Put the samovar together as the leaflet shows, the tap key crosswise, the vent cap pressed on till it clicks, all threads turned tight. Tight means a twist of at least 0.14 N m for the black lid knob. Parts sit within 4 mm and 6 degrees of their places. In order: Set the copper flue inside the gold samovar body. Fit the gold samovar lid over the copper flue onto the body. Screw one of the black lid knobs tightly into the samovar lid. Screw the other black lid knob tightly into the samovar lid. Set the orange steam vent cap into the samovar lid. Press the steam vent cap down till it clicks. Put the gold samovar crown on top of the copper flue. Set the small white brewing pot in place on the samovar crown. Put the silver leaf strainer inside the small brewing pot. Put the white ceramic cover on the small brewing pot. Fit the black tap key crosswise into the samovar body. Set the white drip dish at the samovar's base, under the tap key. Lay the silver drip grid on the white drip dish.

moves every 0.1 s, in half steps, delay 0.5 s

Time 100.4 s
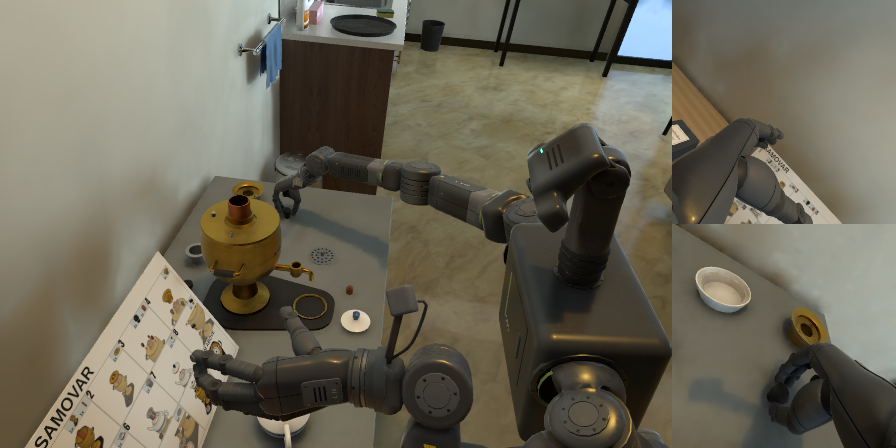C536 R472722566500600500411500545025t515527624i524566626m506567625r490540566l479539560e559660515 L479613348436524573575501566096t515512623i521394624m504394625r487393622l472396602e530668287

Ri498489496r500500497l501500497
Ri499488496m499489496r500500497l501501497
R502486500
R502476500r500500497l500500498
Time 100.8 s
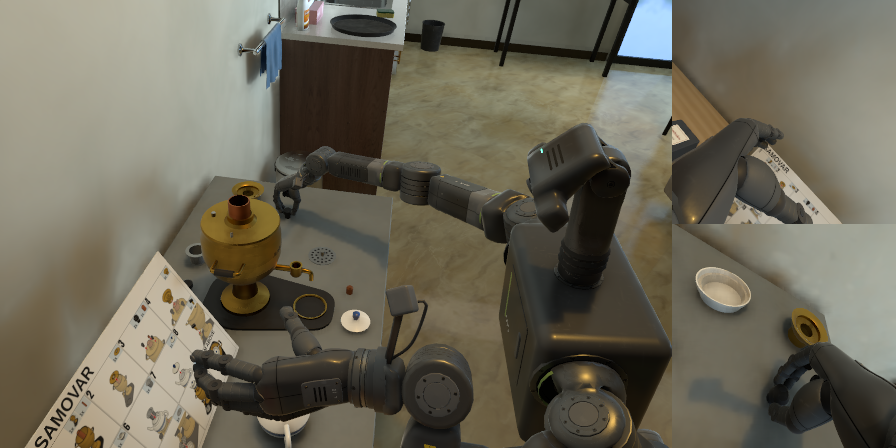C536 R472721566500600500411500545022t515528624i524564626m506566625r490540566l479539559e559660515 L479613348436524573575501566096t515512623i521394624m504394625r487393622l472396602e530668287

R502458500t502521493i498490497m500490496r500500497l500500498e507476511
R502446498
R502432498r500501497l500501498
R502430498
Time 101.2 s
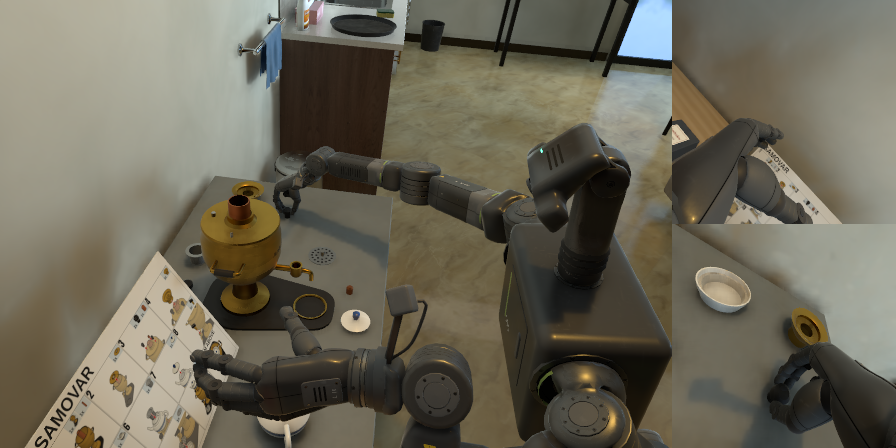C536 R472722566500600500411500545020t515529624i524563625m506565625r490540562l479540555e559660515 L479613348436524573575501566096t515512623i521394624m504394625r487393622l472396602e530668287

R502450500
Rr500501499l500501499
R502494498
hold
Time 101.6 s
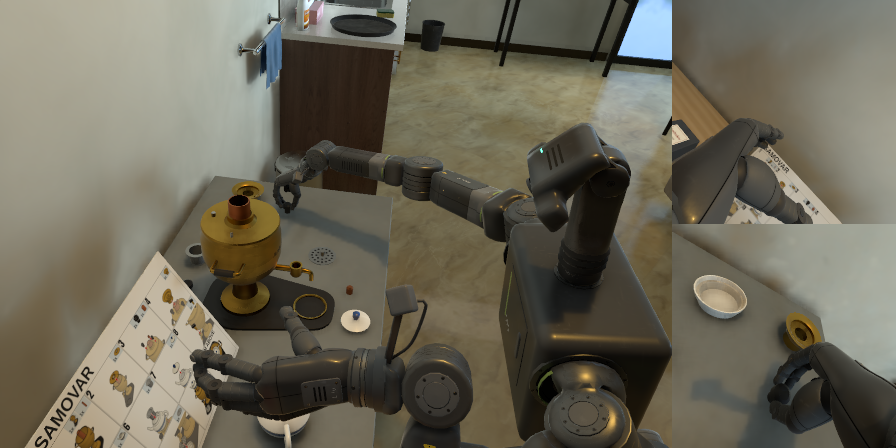C536 R472714566500600500411500545020t515529624i524563625m506565625r490540559l479540553e561655518 L479613348436524573575501566096t515512623i521394624m504394625r487393622l472396602e530668287

Rr499501499
hold
hold
R501496496
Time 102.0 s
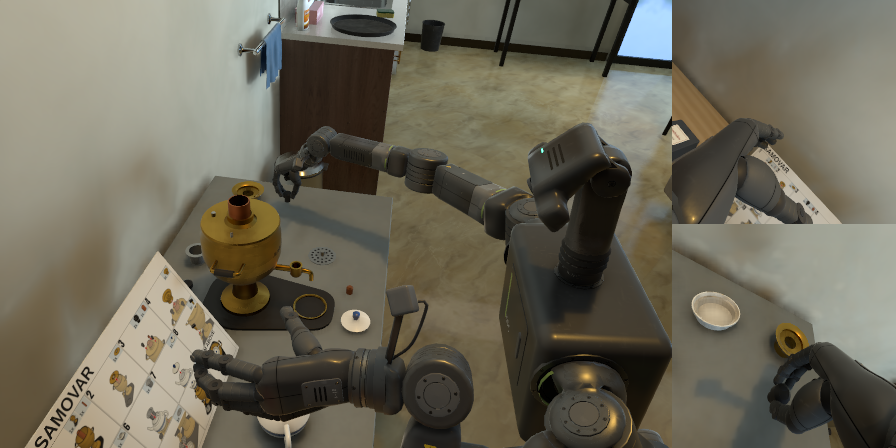C536 R472707566500600500411500545020t515529624i524563625m506565625r490541557l478541551e562653518 L479613348436524573575501566096t515512623i521394624m504394625r487393622l472396602e530668287

hold
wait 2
R500470484500494500500
R495440466500488500500
R491412449500480500500
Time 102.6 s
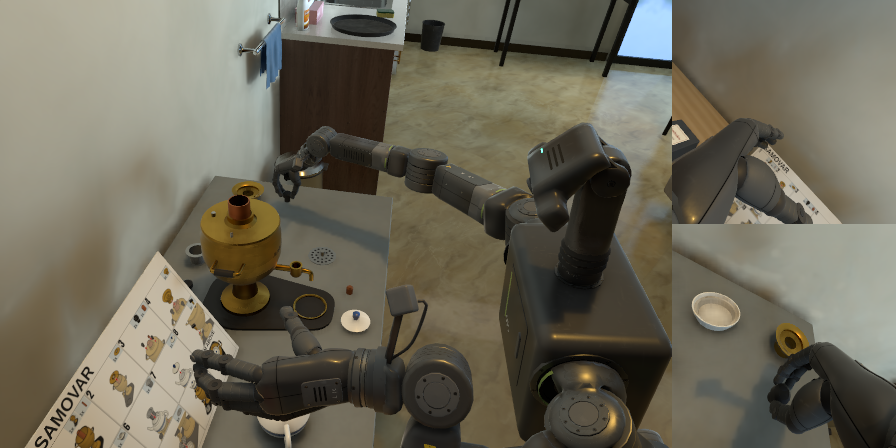C536 R472706566500600500411500545020t515529624i524563625m506565625r490542556l478542551e562653519 L479613348436524573575501566096t515512623i521394624m504394625r487393622l472396602e530668287

R488406439500478500500
R489406433500476500500
R486408427500476500500e505464503
R485414423500476500500e498464500
R484416420498478500500e491470496
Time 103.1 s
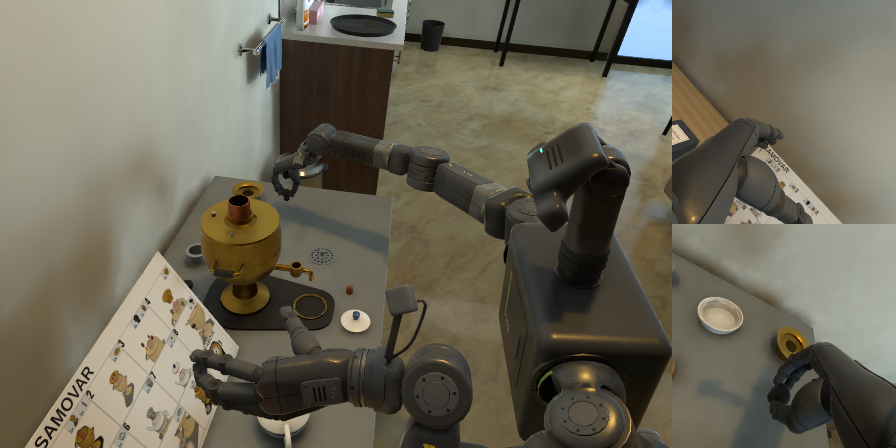C536 R471700563500600500409500541020t515529624i524563625m506565625r490542556l478542551e564650520 L479613348436524573575501566096t515512623i521394624m504394625r487393622l472396602e530668287

R485422413498476500500
R482428408500476500500
R481434404500476500500
R480438400500476500500
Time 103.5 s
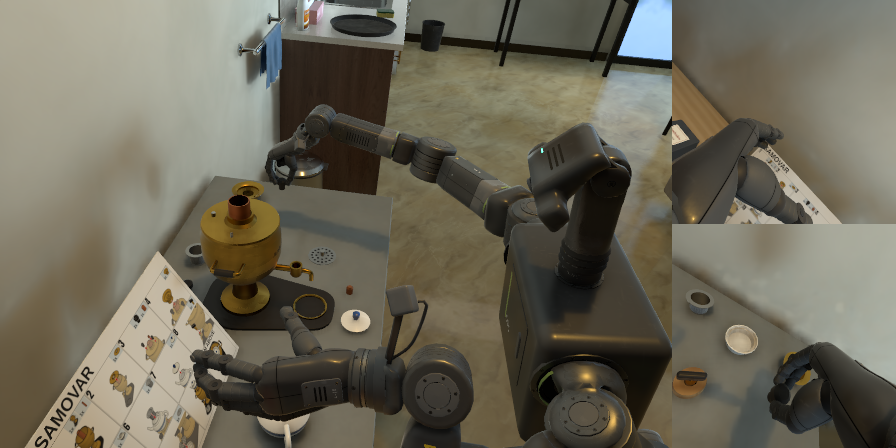C536 R469683550500600500403500526020t515529624i524563625m506565625r490542556l478542551e566644521 L479613348436524573575501566096t515512623i521394624m504394625r487393622l472396602e530668287

R482442400500478500500
R481448396500476500500
R479450396500476500500e464474475
R479456396498476498500
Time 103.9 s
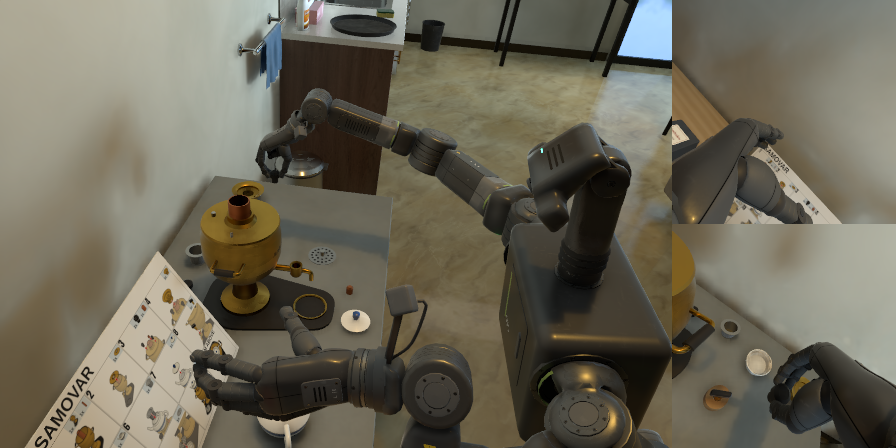C536 R465669534500600500401500511020t515529624i524563625m506565625r490542556l478542551e563640520 L479613348436524573575501566096t515512623i521394624m504394625r487393622l472396602e530668287

R480460400500478500500
R484468407500480500500
R487474423500484500500
R490480439498488500500
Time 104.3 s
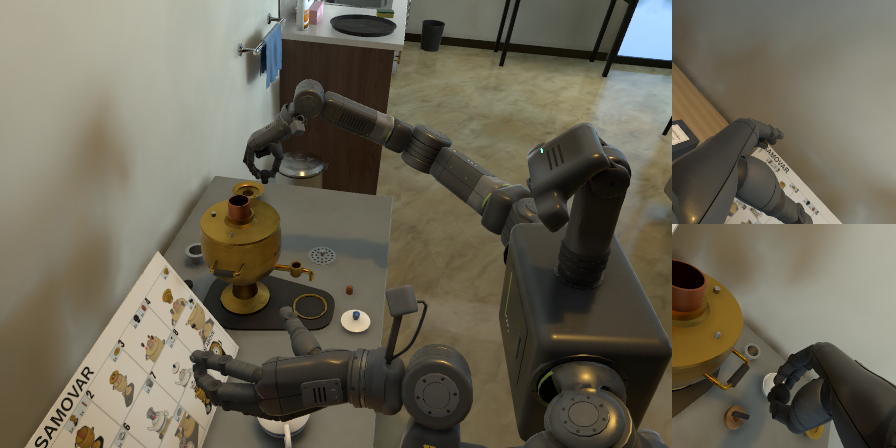C536 R461659515500600500400500496020t515529624i524563625m506565625r490542556l478542551e557637516 L479613348436524573575501566096t515512623i521394624m504394625r487393622l472396602e530668287

R494488462498492500500
hold
hold
hold
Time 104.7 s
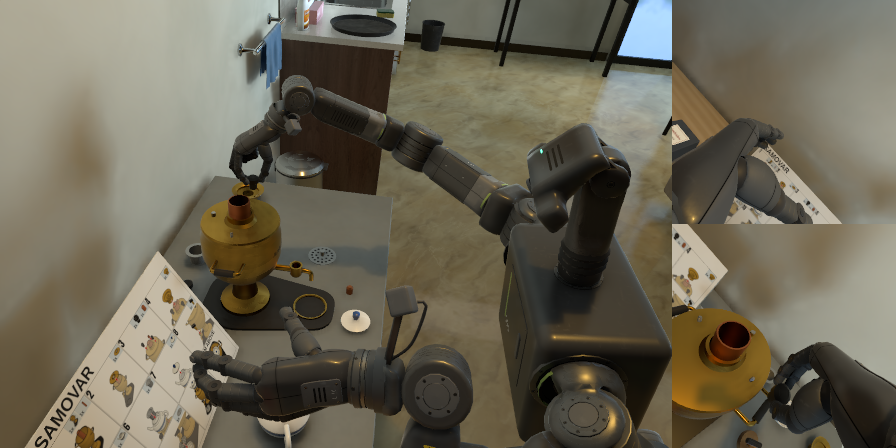C536 R457653497500600501402500482020t515529624i524563625m506565625r490542556l478542551e551633511 L479613347436524573575501566096t515512623i521394624m504394625r487393622l472396602e530668287

hold
hold
R502498502
hold
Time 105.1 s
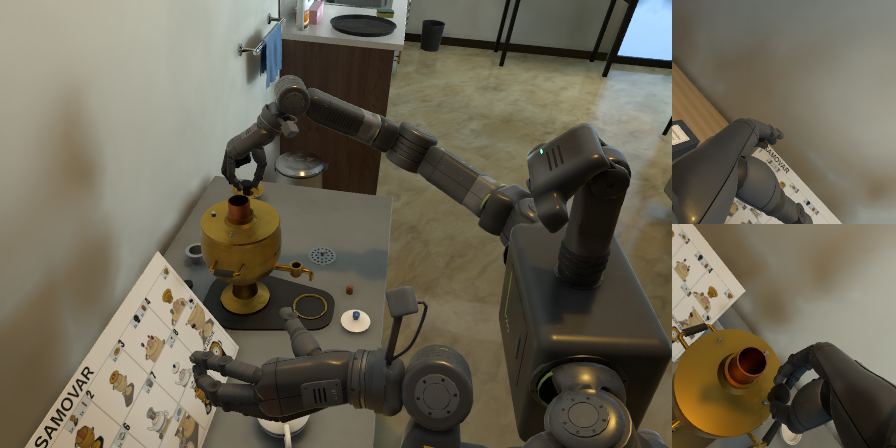C536 R456651490500600500403500477020t515529624i524563625m506565625r490542556l478542551e549633509 L479613347436524573575501566096t515512623i521394624m504394625r487393622l472396602e530668287

hold
hold
R504508501
R508520500
R508524500
